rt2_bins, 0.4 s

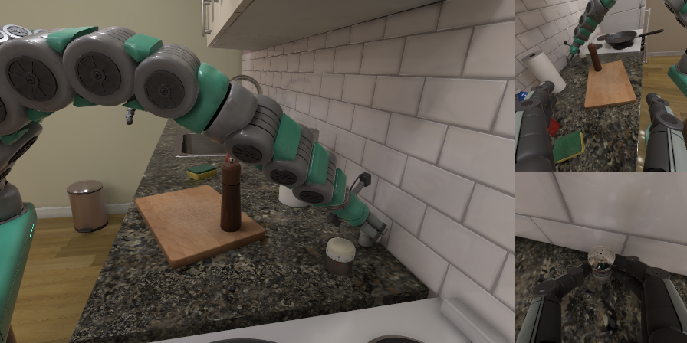R 861 -449 47, 76 0 -65, 0 -100 0, 29, tips 0 -22 145, 12 23 146, -12 24 147. L 518 140 242, 11 -92 -38, -96 -1 -27, 126, tips 0 75 145, 12 -74 147, -12 -74 147. Camera 335 -809 380, 49 80 -33, 86 -51 4

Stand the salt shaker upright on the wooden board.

0 127 129 131 128 128 128 227 128 129 128 128 127 128 128 126 128 128 128 128 128 128 128 0 128 128 128 128 128 128 128 128 128
